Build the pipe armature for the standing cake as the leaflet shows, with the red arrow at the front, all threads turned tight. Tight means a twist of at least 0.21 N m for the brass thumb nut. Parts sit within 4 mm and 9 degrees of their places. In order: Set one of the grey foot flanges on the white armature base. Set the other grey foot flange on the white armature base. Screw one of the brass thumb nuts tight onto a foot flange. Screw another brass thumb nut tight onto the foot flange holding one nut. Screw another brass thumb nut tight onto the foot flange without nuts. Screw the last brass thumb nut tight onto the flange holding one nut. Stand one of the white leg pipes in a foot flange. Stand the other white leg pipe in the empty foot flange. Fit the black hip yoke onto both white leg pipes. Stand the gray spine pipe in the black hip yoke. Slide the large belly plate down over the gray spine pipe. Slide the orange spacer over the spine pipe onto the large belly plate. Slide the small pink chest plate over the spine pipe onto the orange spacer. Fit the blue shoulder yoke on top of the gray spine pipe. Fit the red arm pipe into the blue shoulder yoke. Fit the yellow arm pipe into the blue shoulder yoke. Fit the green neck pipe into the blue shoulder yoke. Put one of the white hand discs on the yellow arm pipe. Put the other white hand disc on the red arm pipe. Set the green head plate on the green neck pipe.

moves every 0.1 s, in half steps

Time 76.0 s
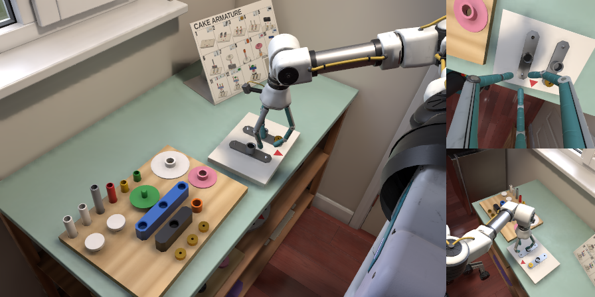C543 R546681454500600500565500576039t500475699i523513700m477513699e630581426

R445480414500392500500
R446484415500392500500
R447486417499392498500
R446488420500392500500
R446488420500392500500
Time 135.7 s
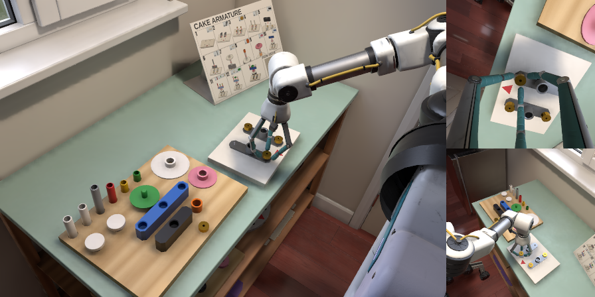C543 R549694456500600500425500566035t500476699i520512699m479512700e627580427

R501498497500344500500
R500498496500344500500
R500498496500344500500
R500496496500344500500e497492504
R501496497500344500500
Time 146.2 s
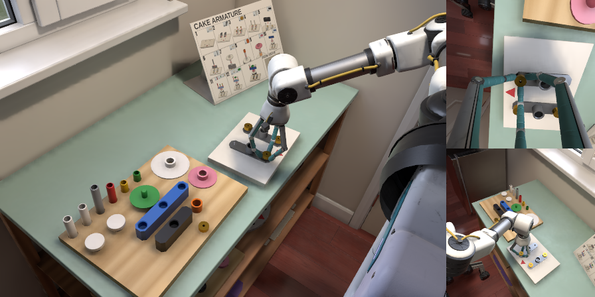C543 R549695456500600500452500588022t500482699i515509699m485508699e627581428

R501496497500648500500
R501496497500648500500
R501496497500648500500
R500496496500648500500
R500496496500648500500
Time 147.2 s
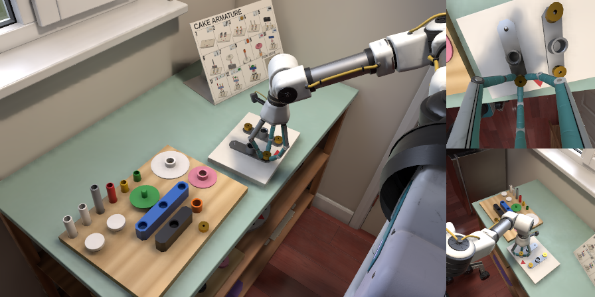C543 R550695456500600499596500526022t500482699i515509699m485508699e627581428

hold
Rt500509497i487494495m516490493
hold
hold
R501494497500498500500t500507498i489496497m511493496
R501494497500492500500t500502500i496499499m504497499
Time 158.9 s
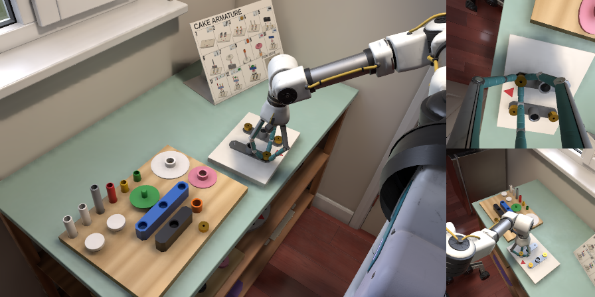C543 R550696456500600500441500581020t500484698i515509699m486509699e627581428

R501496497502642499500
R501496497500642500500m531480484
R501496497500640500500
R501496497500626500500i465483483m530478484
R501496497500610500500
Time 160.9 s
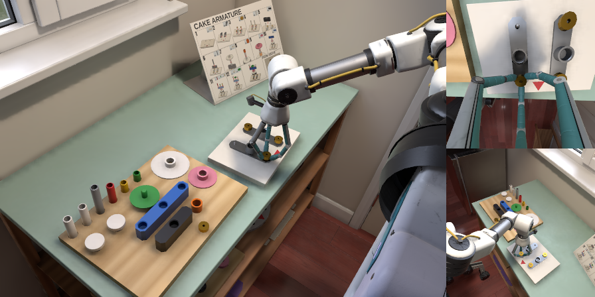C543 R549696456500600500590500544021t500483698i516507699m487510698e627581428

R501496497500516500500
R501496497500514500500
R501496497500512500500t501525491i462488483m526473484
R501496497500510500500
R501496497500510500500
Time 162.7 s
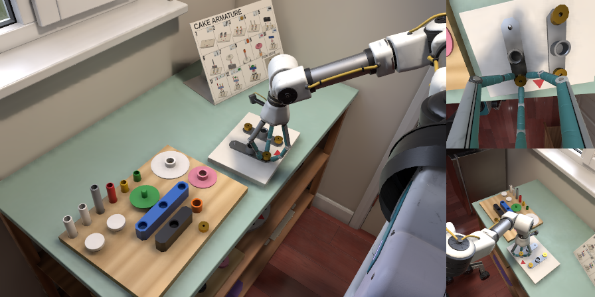C543 R550696456500600500594500533031t500478699i520510700m482512699e627581428

Ri501502500m497500500
Rt500499501
Rt500499501i500501500
Rt500499500
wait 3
R501482497500498500500t500498500i502501500m498501500
R498466497500490500500
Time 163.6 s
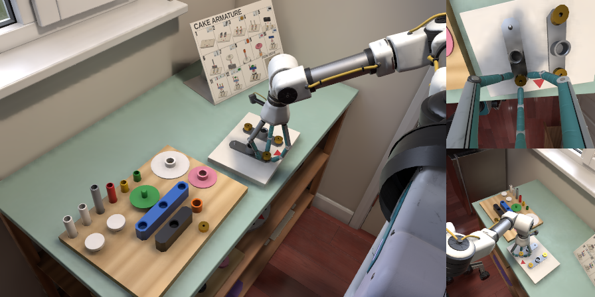C543 R550695456500600499594500533036t500475699i521512700m479512699e627581428

R494444490500466500500
R488430479500436500500
R479430466500412500500
R470438455500400500500
R465448449500396500500
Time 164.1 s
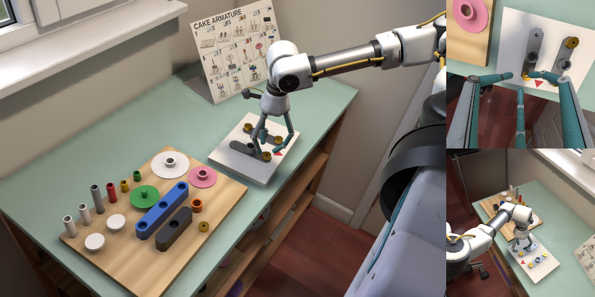C543 R546683451500600500570500572039t500474699i523513700m478513699e629579427

R463460445500396500500
R462468443500394500500
R461476442500394500500
R461480442500394500500
R461484442500394500500
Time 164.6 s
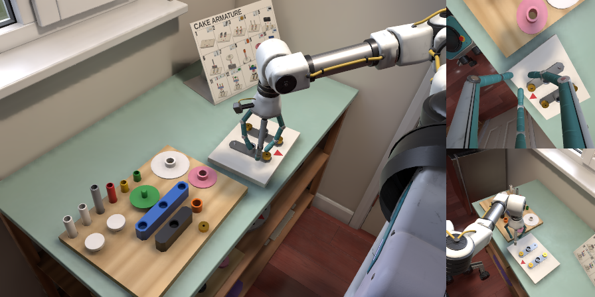C543 R539678441500600500507500600039t500474699i523513700m478513699e626579428

R462488443500394500500e475500512
R464490442500394500500
R462492443500394500500
R463492445500394500500
R463496445500394500500
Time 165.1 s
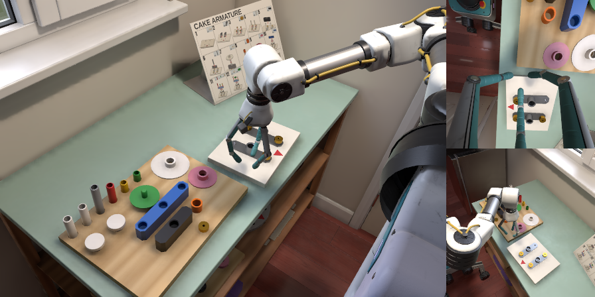C543 R532677431500600500441500581039t500474699i523513700m478513699e621580430

R463496445500394500500
R464498444500394500500
R465500446500394500500
R464502444500394500500e463506511
R463502445500394500500e457500513
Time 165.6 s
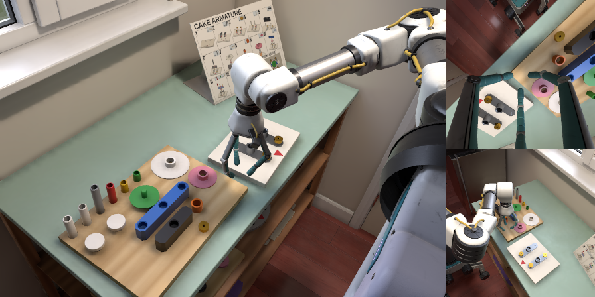C543 R525677421500600500403500523039t500474699i523513700m478513699e613582433

R463504445500394500500e458504512
R463504445500394500500e456506511
R463506445500394500500e453506510
R462508443500394500500e450508509
R462510443500394500500
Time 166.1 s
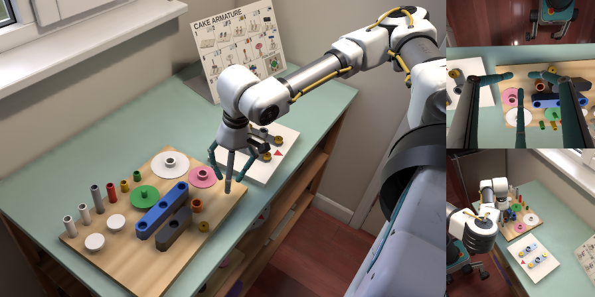C543 R518678412500600500408500461039t500474699i523513700m478513699e603583435

R461512442500394500500
R462516439500394500500
R459518438500394500500
R459522438500396500500e436512504
R459526438500396500500e433510503
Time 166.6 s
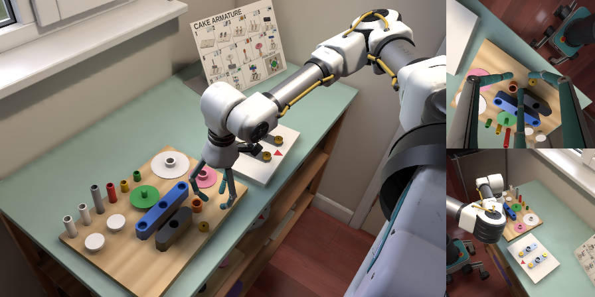C543 R511682400500600500455500411039t500474699i523513700m478513699e591586436

R461530442500402500500
R464534447500412500500
R473534456500434500500
R480532468500456500500
R488526479500476500500
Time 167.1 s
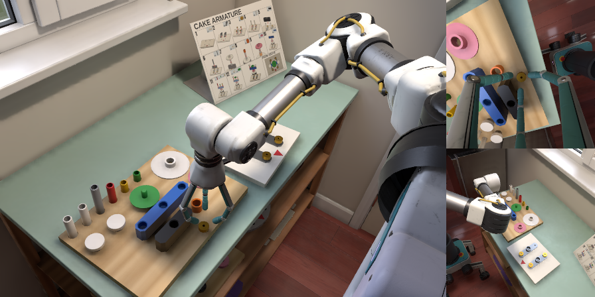C543 R504688391500600500507500400039t500474699i523513700m478513699e579589436

R493520488
R498512492
R500506496
hold
hold
hold
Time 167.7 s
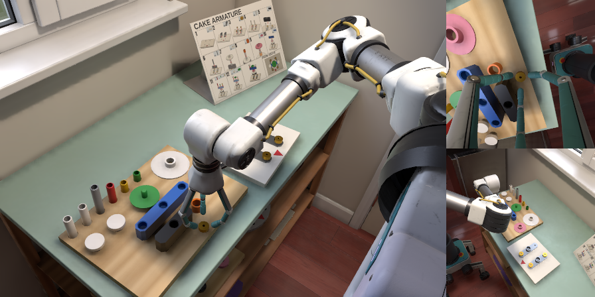C543 R503691390500600500512500401039t500474699i523513700m478513699e577590435

R501508497
R501518497
R501528497
R501532497
R501528497
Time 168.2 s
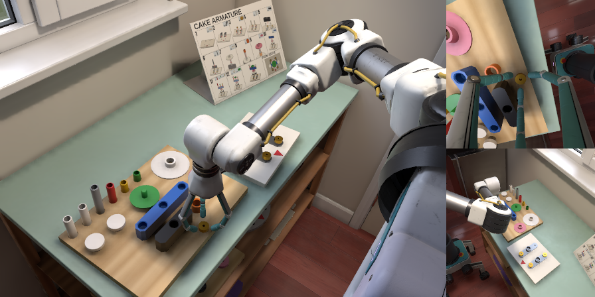C543 R503696390500600500512500401039t500474699i523513700m478513699e577592435

R501520497
R501512497
hold
hold
Rt500502500i497499499m502499500
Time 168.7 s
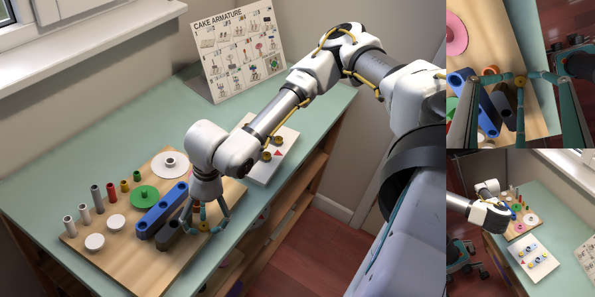C543 R503698390500600500512500401039t500474699i523513700m478513699e576594435

Rt500508500i492496500m506496500
Rt500501500i498499500m501499500
Rt500505498i493496498m506496498
Rt500502500i498499500m501499500
Rt500503501i497498501m502499501
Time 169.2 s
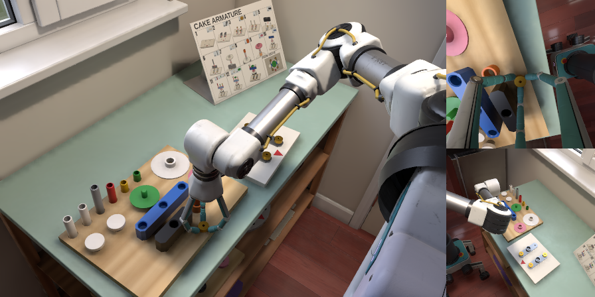C543 R503698390500600500512500401026t500480699i516509699m483510699e576594435

Rt500499500i499499500m501500500
Rt500503498i493496497m507496498
Rt500508497i488493495m512494496
Rm512494496
Rt500508498
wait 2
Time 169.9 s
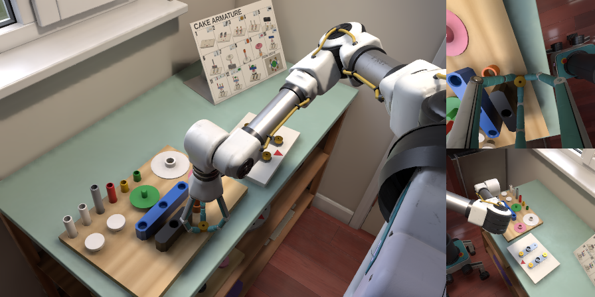C543 R503698390500600500512500401022t500481698i514508699m484509699e576594435

R501484497500498500500m511494496
R502468503500496500500
R507446526500490500500
R517434552500482500500
R527434586500472500500e575442511
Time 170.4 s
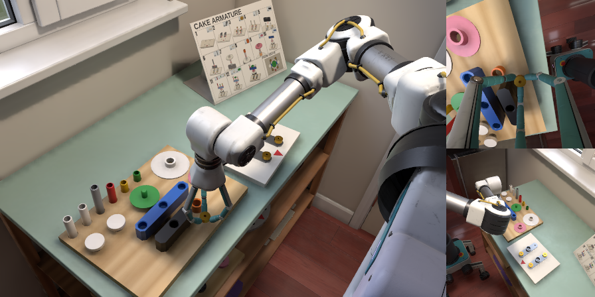C543 R505691395500600500518500402022t500481698i514508699m484509699e580590436

R534440611500464500500e589442508
R539452627500458500500e591452502
R541462635500456500500e590462498
R543472639500454500500e579468495
R544478640500452500500
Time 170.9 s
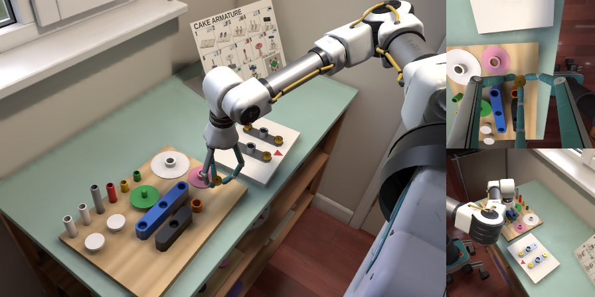C543 R512683420500600500544500410022t500481698i514508699m484509699e596581436

R544486640502452499500
R544492640502452499500
R544498640503452501500
R543504639503454501500
R542512630503458501500
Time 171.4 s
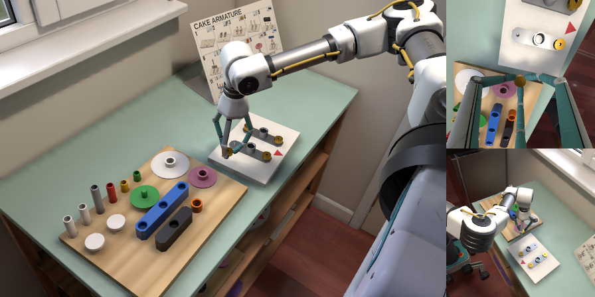C543 R519683444500600500567500426022t500481698i514508699m484509699e605578435

R537518617502464499500e506496499
R530522595500472500500
R524524576500478500500
R516526553502484499500
R512526534
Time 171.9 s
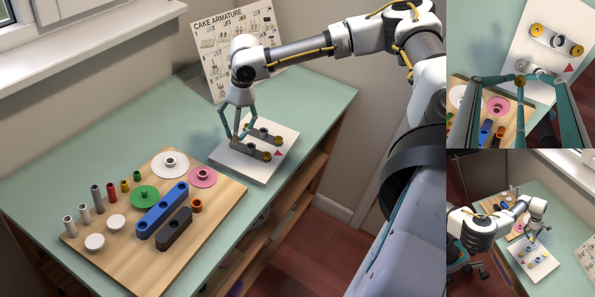C543 R524687463500600499580500440022t500481698i514508699m484509699e605579435

R506524519
R503518510
R501510502501500502500
R502504499
hold
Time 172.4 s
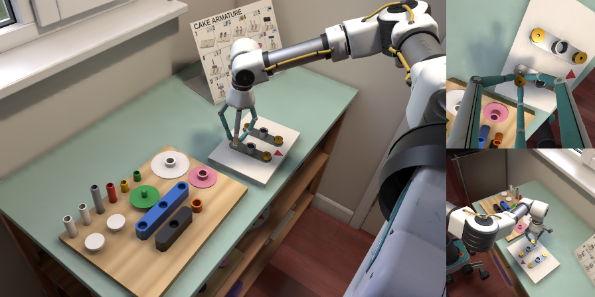C543 R525691466500600500581500442022t500481698i514508699m484509699e604580435

hold
hold
R502498503
R503498510
R503500517
R503500517
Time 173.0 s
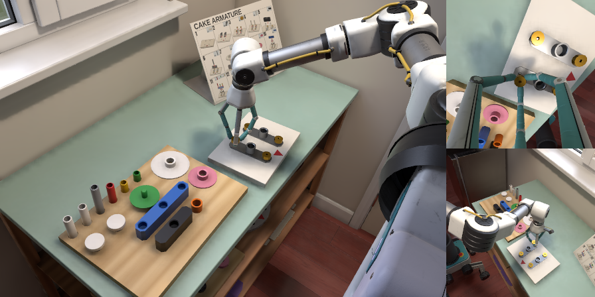C543 R525692468500600500581500442022t500481698i514508699m484509699e603580435

R502500515
R501500511
R501502506
R501504502
R502508499
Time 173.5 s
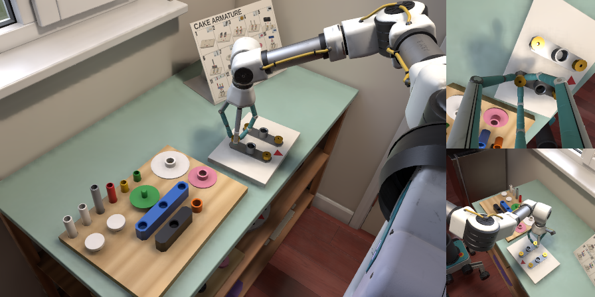C543 R526692470500600500581500442022t500481698i514508699m484509699e602580435

R501510497
R501510497
R500508496
hold
hold
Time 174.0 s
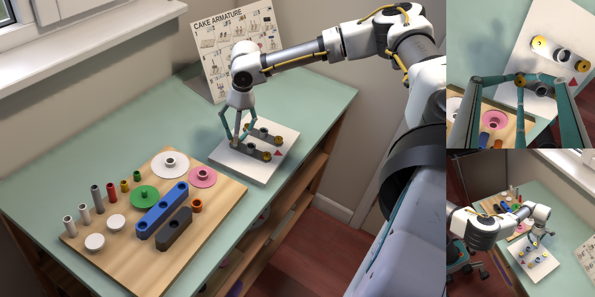C543 R526695470500600500581500442022t500481698i514508699m484509698e602581436

hold
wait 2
R501498497500544500500t500511496i484491494m517491493
R503498496500588500500t500512496i483491493m518490493
R503498496500626500500i482491493e500502500
R502498495500642500500m517489493
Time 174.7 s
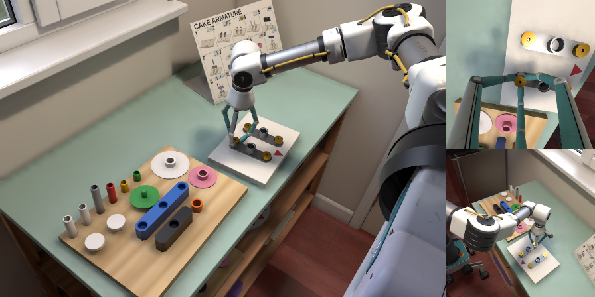C543 R526695470500600500557500418022t500482698i514508698m485509698e602582435

R502498495500648500500
R500498496500650500500e496502500
R500498496500650500500
R500498496500652500500
R500498496500652500500
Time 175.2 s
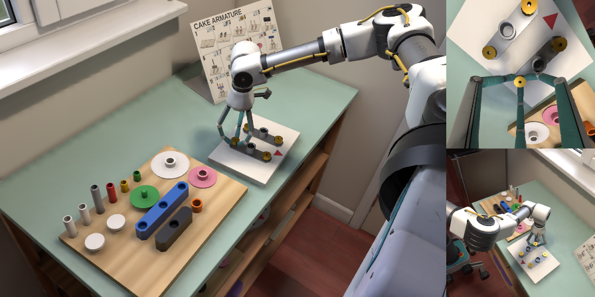C543 R525695470500600500464500407022t500482698i514508698m485509698e602582435

R500498496500652500500e494504501
R500498496500652500500
R498498497500652500500
R498498497500652500500
R498498497500652500500e494504501
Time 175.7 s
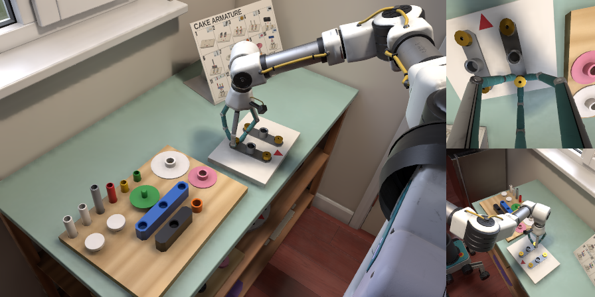C543 R525695470500600500402500480022t500482698i514508698m485509698e602583435

R498498497500650500500
R499498498500650500500
R499498498500650500500
R499498498500652500500e496502500
R499498498500652500500
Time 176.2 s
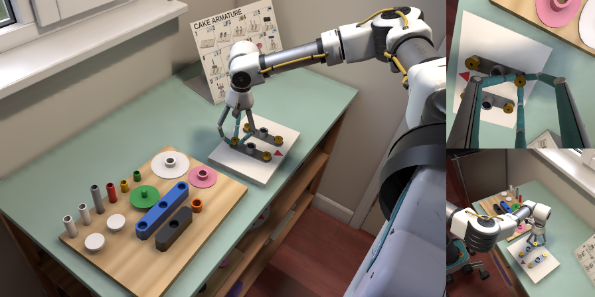C543 R525695470500600500429500571022t500482698i514508698m485509698e601583435

R499498498500652500500
R501498497500652500500
R501498497500652500500e502504499
R502498499500652500500
R502498499500652500500
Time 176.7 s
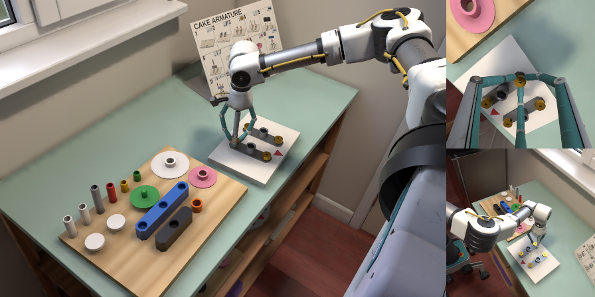C543 R525695470500600499522500598022t500482698i514508698m485509698e601584435

R502498499500652500500e502502499
R502498499502652499500
R501498497502652499500
R503498496502644499500
R501498497500606500500e502500499
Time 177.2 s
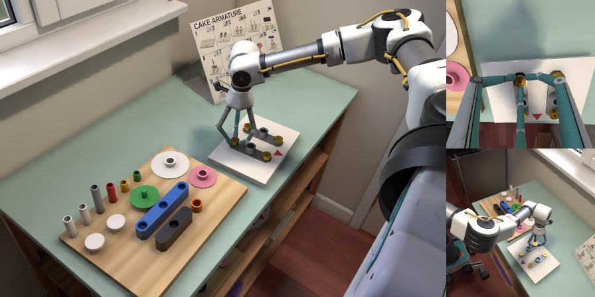C543 R525695471500600500590500544022t500482698i514508698m485509698e602584435

R501498497501564502500
hold
hold
hold
hold
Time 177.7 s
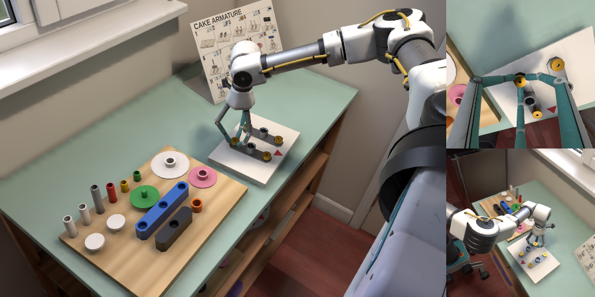C543 R525695470500600500600500508022t500482698i514508698m485509698e602584435

R501496497500496500500t500509498i487493496m514492495
R501496497500490500500t500503499i495498498m505497498
R501494497500476500500t500499500i501500500m499500500
R501494497500454500500t500499500i501500500m499501500
R501492497500420500500t500498500i502500500m499501500
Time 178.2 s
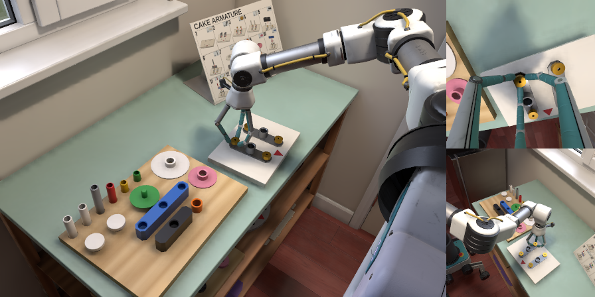C543 R525695471500600500597500523026t500480698i516509699m482510698e603584435

R500492496500388500500
R500492496500366500500e494496501
R500492496500354500500e494494501
R500492496500350500500t500501500e494494501
R500494496500348500500t500502500e494496501
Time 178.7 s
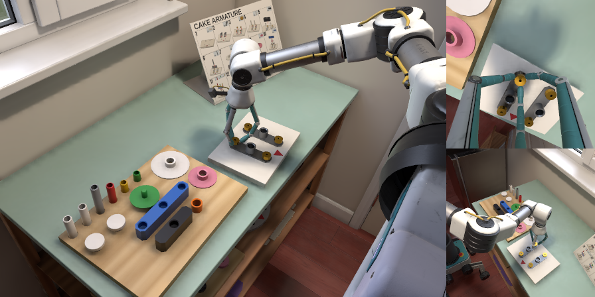C543 R525694470500600500544500590027t500479698i517509699m482510698e602583435

R500496496500348500500
R500496496500348500500
R500496496500348500500i499500500
R501496497500346500500e500498500
R501498497500346500500
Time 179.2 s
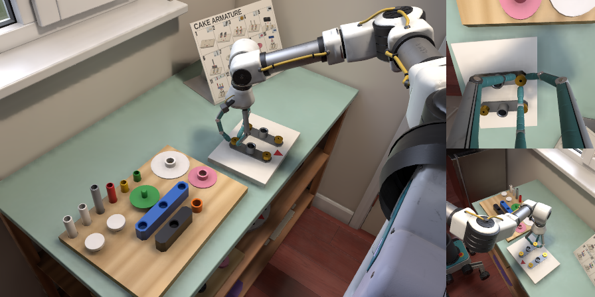C543 R525694470500600500448500585027t500480698i517510699m482510698e602583435

R501498497500346500500
R501496497500348500500e494496501
R501496497500348500500
R501496497500348500500
R501498497500348500500
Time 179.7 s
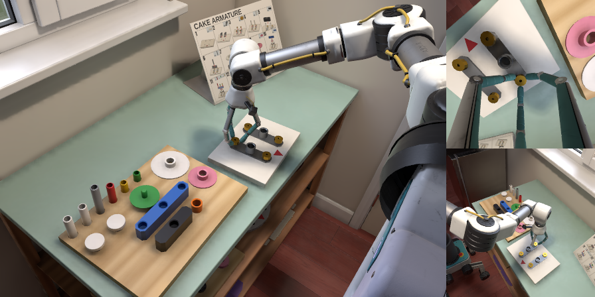C543 R525694470500600500401500512027t500480698i517510699m482510698e602582435

R501498497500348500500e500498500
R501496497500346500500
R501496497500346500500
R501496497500346500500e500496500
R501496497500348500500
